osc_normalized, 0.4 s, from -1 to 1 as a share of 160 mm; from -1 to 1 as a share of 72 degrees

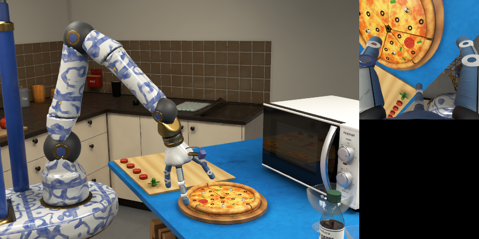R 391 -199 83, 28 -1 -96, -96 5 -28, 142, tips 0 -82 147, 71 41 147, -70 41 147. Base. Camera -159 -1321 579, 41 88 -22, 90 -43 -2

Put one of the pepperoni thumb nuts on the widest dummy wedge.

[-0.015, 0.184, 0.088, -0.057, 0.037, 0.202, -0.71, 0.000, 0.090, -0.001, -0.073, -0.040, -0.003, 0.075, -0.042, -0.002, 0.000, 0.000, 0.000]
